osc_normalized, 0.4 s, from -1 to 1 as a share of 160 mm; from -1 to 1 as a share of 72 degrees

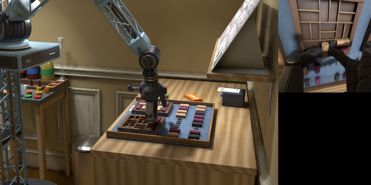R 751 -13 64, 1 21 -98, -6 98 21, 15, tips 0 -20 176, 30 111 168, 0 19 178, -30 110 168. Camera 1170 -1504 616, -30 91 -27, 95 31 1

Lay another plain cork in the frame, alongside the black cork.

[0.015, 0.002, -0.036, 0.000, 0.000, 0.000, 0.78, 0.000, -0.024, 0.005, 0.000, -0.028, 0.025, 0.000, 0.030, 0.007, 0.000, 0.000, 0.000]
